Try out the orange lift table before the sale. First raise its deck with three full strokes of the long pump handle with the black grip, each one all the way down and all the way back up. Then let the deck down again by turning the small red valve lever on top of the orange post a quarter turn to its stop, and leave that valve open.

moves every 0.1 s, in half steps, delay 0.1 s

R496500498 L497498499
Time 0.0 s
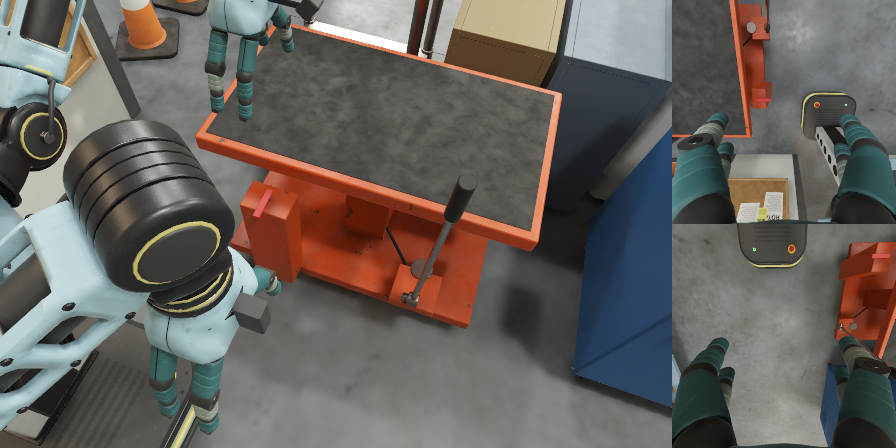C558 R477607284500600500534500594112t519434631i519566631m481566631r481434631e416586251 L476606372500600500466500406112t519566631i519434631m481434631r481566631e417580410

L499500498
L504504495496498498500
L514512488487494494500
L527520479476490490500e502518513
L540528471467486486500e501524516
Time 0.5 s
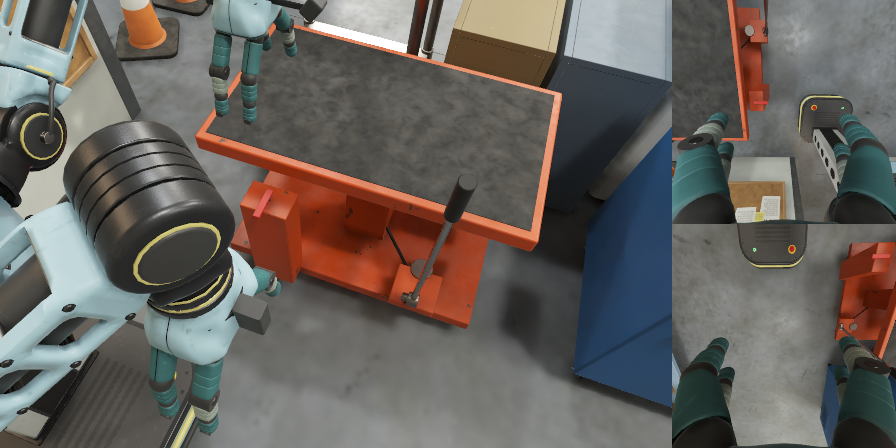C558 R477607284500600500534500594112t519434631i519566631m481566631r481434631e417586251 L479608370502600493469494405112t519566631i519434631m481434631r481566631e417581411

L553532460456480481500e502532521
L565534449445476479500e505544526
L578532440435470479500e507554529
L588526434423464479500e512562528
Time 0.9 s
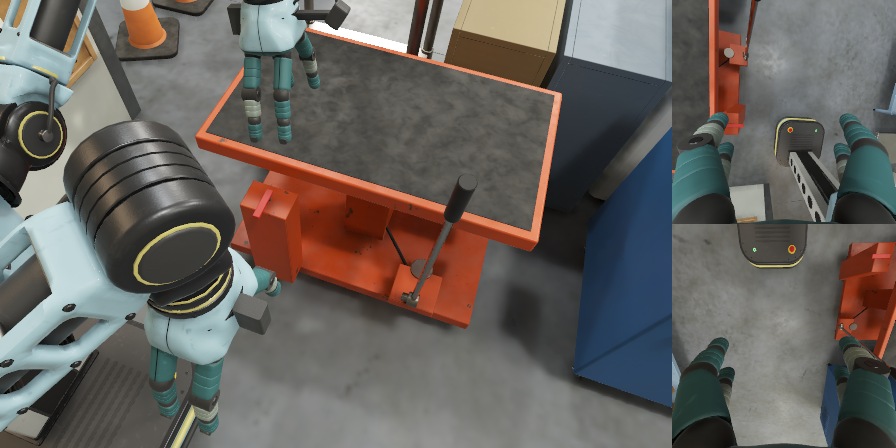C558 R477607284500600500534500594112t519434631i519566631m481566631r481434631e417586251 L490614362515593466479469407112t519566631i519434631m481434631r481566631e418587415

L596516428415456480500e512570528
L604506428406452481500e516580528
L607496433399446486500e518586524
L609488439392442490500e522592519
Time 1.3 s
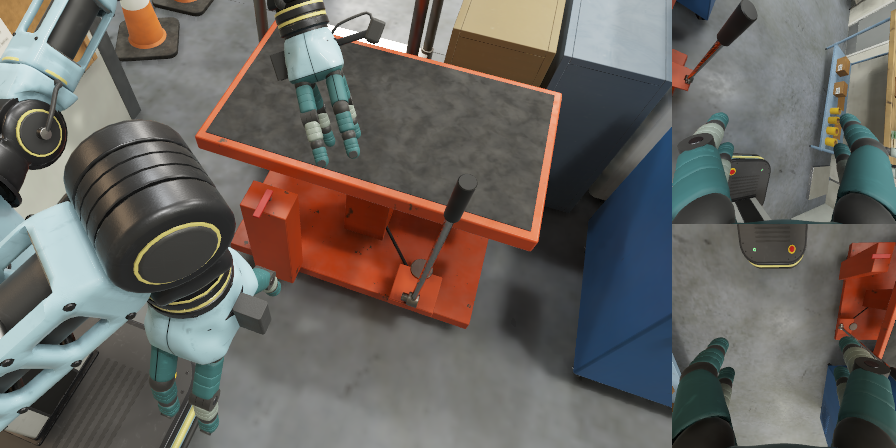C558 R477607284500600500534500594112t519434631i519566631m481566631r481434631e417586251 L508615349537562431497426432112t519566631i519434631m481434631r481566631e421599419

L609482451387440496500e527594511
L605482463385438500500e532596505
L599490479385436507500
L590502490385436512500
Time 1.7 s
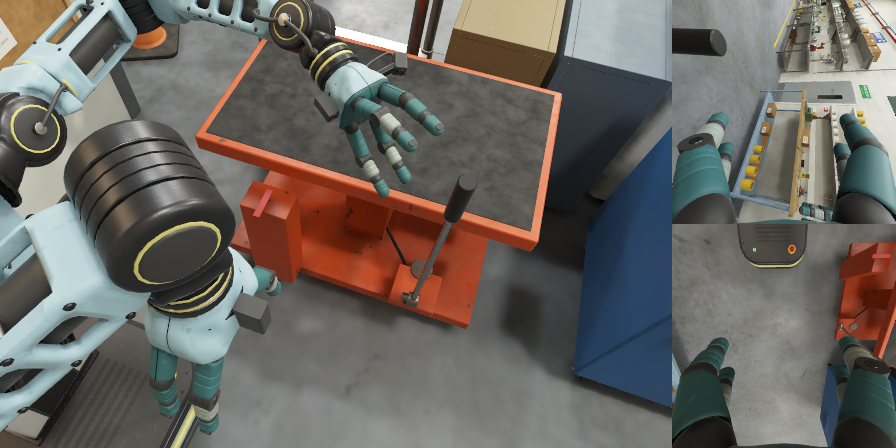C558 R477607284500600500534500594112t519434631i519566631m481566631r481434631e417586251 L528612342565512425512401495112t519566631i519434631m481434631r481566631e426615420

L577520499387438518500
L561538505392440522500e545584470
L544556509399440525500e545580463
L525570505407442524500e546570457
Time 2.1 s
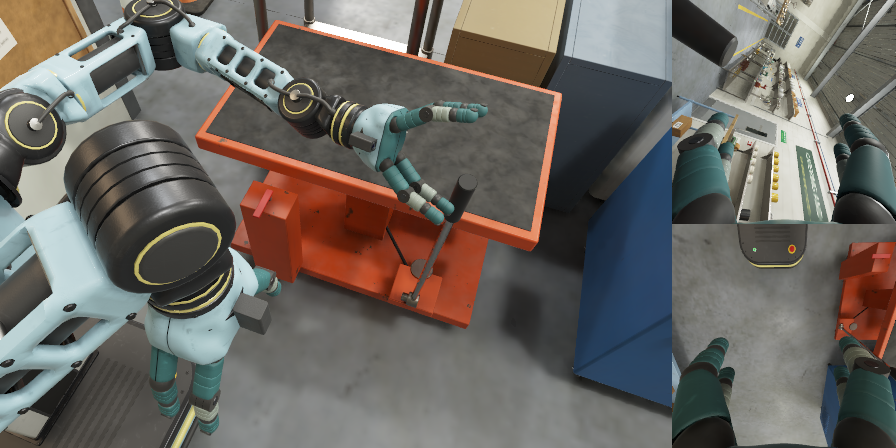C558 R477607284500600500534500594112t519434631i519566631m481566631r481434631e416586251 L541617343588481456514422560112t519566631i519434631m481434631r481566631e433629416

L507580503416444525500e545564453
L489582502425448524500e543554452
L476578504435450522500e538546453
L466574503443452519500e533540456
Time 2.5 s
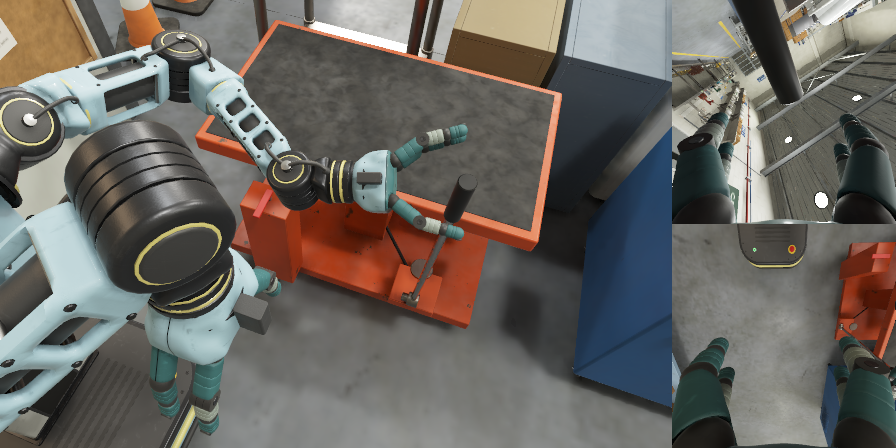C558 R477607284500600500534500594112t519434631i519566631m481566631r481434631e416586251 L541629345598482490501455589112t519566631i519434631m481434631r481566631e438637410

L460570501453456517500e532536454
L455562497461462514500e527530458
L456552496470466513500e523524463
L459540496476472511500e519518468
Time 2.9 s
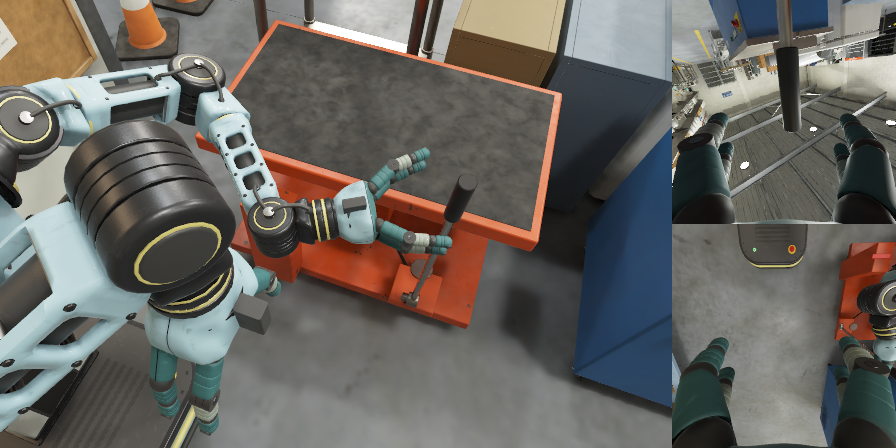C558 R477607284500600500534500594112t519434631i519566631m481566631r481434631e416585251 L534642346598494521479482596112t519566631i519434631m481434631r481566631e444644402

L466530496482478509500e517514474
L474520498487486506500e511510481
L484510498
L492502498498496501500
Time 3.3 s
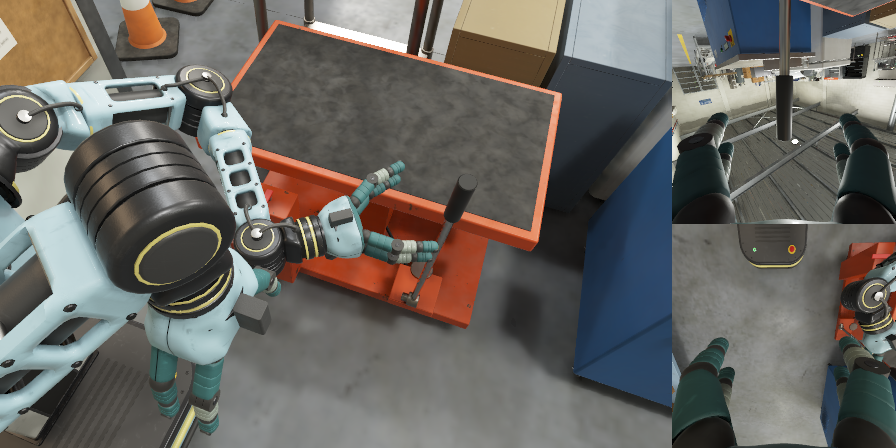C558 R477607284500600500534500594112t519434631i519566631m481566631r481434631e416586251 L529647346595500530470489595112t519566631i519434631m481434631r481566631e446646399

hold
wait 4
L496496498
hold
hold
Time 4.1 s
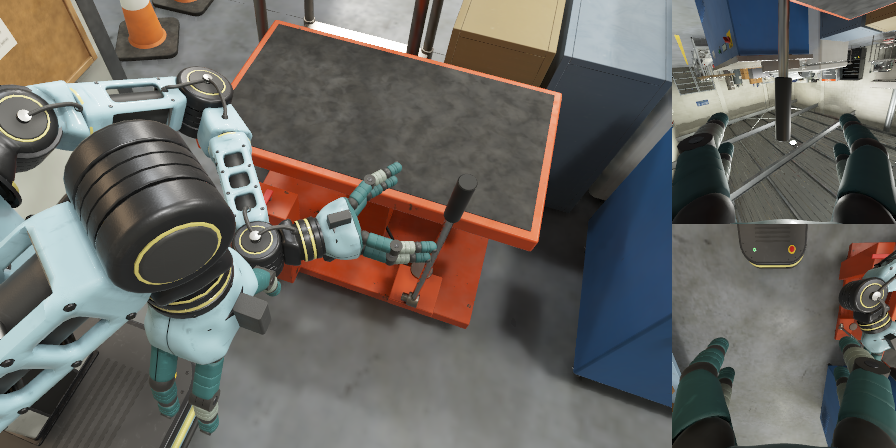C558 R477607284500600500534500594112t519434631i519566631m481566631r481434631e416586251 L529647345595500531469489594112t519566631i519434631m481434631r481566631e446646398

L497498499
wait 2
L515500504t500488500i500512500m500512500r500488500
L534502508
L553502515t500489500i500511500m500511500r500489500
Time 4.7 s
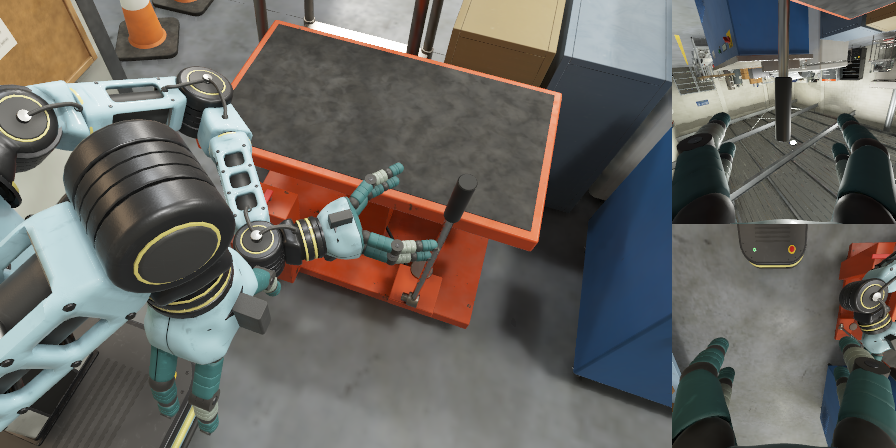C558 R477607284500600500534500594112t519434631i519566631m481566631r481434631e417586251 L531647346595500531469489594099t519557632i519442632m481442632r481558632e446646398

L563500518t500490499i500510499m500510499r500490499
L565498521t500489500i500511500m500511500r500489500
L565498521t500489500i500511500m500511500r500489500
L557498520t500488500i500512500m500512500r500488500
